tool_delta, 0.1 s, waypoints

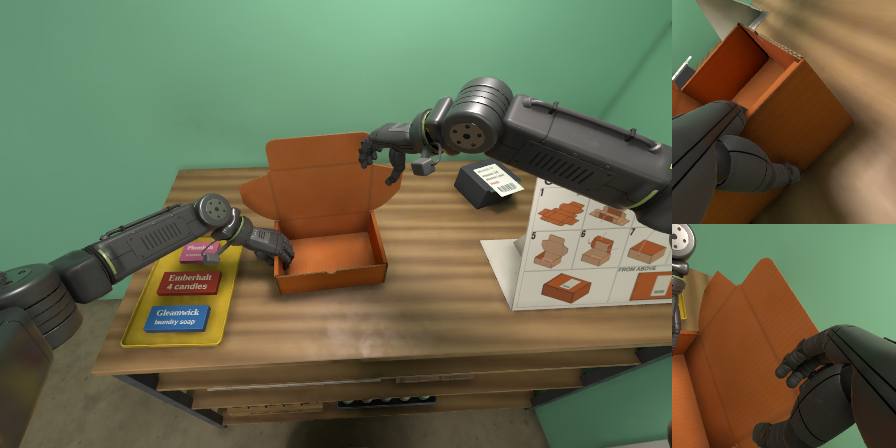R 75 356 429, -12 98 14, -70 -19 69, 42, tips 13 12 104, 18 66 105, 4 66 106, -10 67 102, -23 69 92. L -140 609 392, 7 100 0, -100 7 -3, 5, tips 13 -41 104, 17 -59 105, 3 -58 105, -11 -57 102, -23 -71 92. Base. Head -3 49. Camera 629, 0 76 65, 100 0 0

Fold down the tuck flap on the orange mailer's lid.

R508539462490493532501t500500500i500500500m500500500r500501500l500500501 L500500500501500499495t501487494i500504499m500504499r500502499l500499500 B501500500 E502500
